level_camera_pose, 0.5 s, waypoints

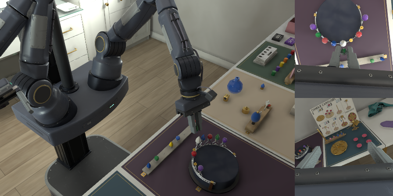R -383 508 494, 62 36 -70, -78 27 -56, 110. L 171 651 601, 20 93 -30, -84 0 -54, 15. Base. Camera 809, 0 65 76, 100 0 0
R404627373562536430422527444110 L543663400520593470416500446015 B500500500

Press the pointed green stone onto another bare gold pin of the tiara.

R404627374562535430422527444110 L541669378520593469416500445000 B500499499
